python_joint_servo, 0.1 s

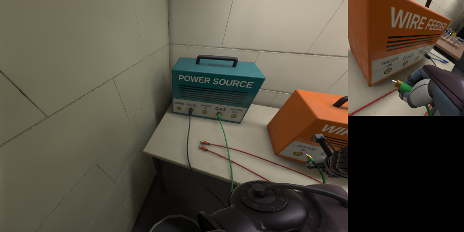R joints 43 143 -103 124 37 -32 147, 58 -581 927, 32 -5 -95, -38 -92 -8, 0, tips 14 39 102, 20 45 106, 5 37 101, -8 36 47, -18 35 43. Torso joints 633. Base. Head -28 43. Camera 121 -41 1360, 65 -34 -68, -46 -89 0
arm.servo_j([0.745, 2.494, -1.801, 2.168, 0.646, -0.563, 2.558])
arm.gripper.move(0.000)
arm.move_thumb(0.014, 0.039, 0.102)
arm.move_index(0.020, 0.045, 0.106)
arm.move_middle(0.005, 0.037, 0.101)
arm.move_ring(-0.008, 0.036, 0.047)
arm.move_little(-0.018, 0.035, 0.043)
torso.move(0.633)
base.move(0.000, 0.000, 0.000)
head.move(-0.483, 0.750)

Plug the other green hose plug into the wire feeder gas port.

arm.servo_j([0.688, 2.388, -1.666, 2.227, 0.607, -0.679, 2.550])
arm.move_thumb(0.015, 0.052, 0.096)
arm.move_index(0.017, 0.034, 0.101)
arm.move_middle(0.005, 0.036, 0.101)
arm.move_ring(-0.009, 0.035, 0.047)
arm.move_little(-0.019, 0.035, 0.043)
